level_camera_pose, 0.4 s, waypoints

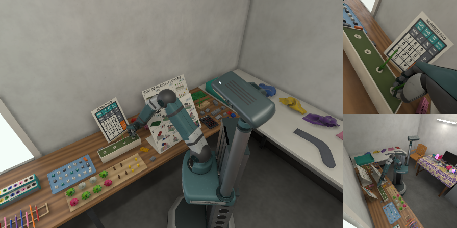R -315 1107 1018, 0 100 0, -78 0 62, 4, tips 15 35 124, 24 55 126, 7 53 125. Base. Camera 1192, -2 66 75, 100 3 0
R421777504500600500422500562004t500500500i500500500m500500500 B500500500

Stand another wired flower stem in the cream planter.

R421774504500600500422500562007t500498500i500502500m500503500
